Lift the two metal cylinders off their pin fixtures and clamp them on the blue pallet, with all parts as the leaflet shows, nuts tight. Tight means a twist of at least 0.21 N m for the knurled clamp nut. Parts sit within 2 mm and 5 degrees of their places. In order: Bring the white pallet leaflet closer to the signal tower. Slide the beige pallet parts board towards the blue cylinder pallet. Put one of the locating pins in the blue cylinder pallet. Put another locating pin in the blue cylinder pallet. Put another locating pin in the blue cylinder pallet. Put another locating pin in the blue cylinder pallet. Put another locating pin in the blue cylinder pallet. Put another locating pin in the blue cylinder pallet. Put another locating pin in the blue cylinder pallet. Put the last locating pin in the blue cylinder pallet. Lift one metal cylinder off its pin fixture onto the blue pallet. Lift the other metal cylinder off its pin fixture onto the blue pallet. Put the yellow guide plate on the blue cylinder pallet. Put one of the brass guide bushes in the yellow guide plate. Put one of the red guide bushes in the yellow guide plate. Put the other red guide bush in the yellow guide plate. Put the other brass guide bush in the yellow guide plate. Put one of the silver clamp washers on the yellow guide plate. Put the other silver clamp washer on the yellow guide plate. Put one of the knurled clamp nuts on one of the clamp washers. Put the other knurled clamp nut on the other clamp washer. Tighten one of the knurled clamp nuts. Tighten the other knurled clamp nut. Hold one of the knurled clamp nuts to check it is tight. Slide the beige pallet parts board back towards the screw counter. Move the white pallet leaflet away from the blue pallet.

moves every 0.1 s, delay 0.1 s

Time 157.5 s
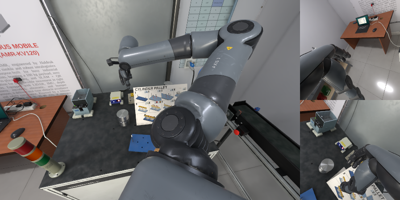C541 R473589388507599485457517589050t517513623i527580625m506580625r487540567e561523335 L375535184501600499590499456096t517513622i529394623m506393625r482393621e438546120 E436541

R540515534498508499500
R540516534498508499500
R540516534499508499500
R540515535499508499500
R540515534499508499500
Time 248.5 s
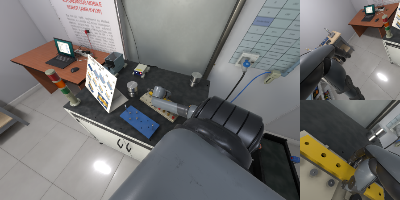C551 R533682399501600502566498575040t517519623i526575625m506575625r487540564e570608311 L367532226501600499573499432096t517513622i529394623m506393625r482393621e409543146 E453551

Ri499491499r500500497
hold
Rr500500497
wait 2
R501500501r500501498
R503499503
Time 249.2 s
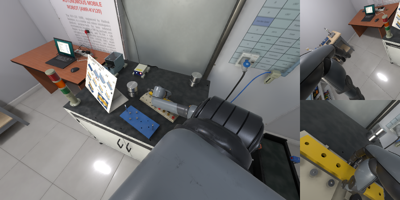C551 R533682399501600502566498575039t517519623i526574625m506574625r487540559e570608311 L367532226501600499573499432096t517513622i529394623m506393625r482393621e409543146 E453551

R505499506
R507499509i500493499r500501498
R507499508
R506499506
R504499504
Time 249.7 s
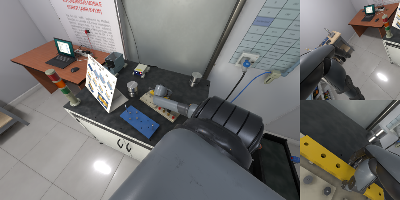C551 R536682402501600502566498575039t516518623i526573625m506574625r487542557e570607312 L367532226501600499573499432096t517513622i529394623m506393625r482393621e409543146 E453551

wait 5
R500499499
hold
hold
R500498499t501511499i500495499m500495499r500501500
Rt500503500i500499500m500499500r500501500
R500497500t500499500i500501500m500501500r500499500
R500496500t500499500i500502500m500501500r500499500
